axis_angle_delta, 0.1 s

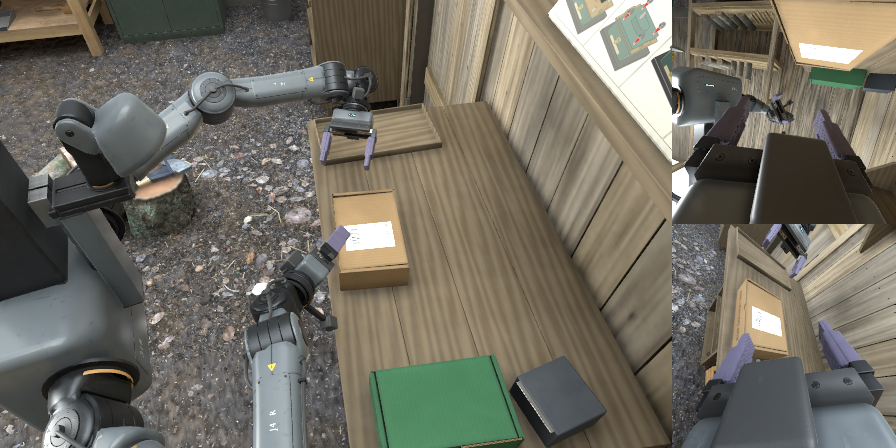R 466 -7 225, 65 70 -31, 56 -16 81, 94. L 594 239 203, -49 -77 -41, 84 -54 0, 94. Base. Camera 317 -576 989, 19 62 -76, 94 -34 -5

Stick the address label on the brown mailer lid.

done
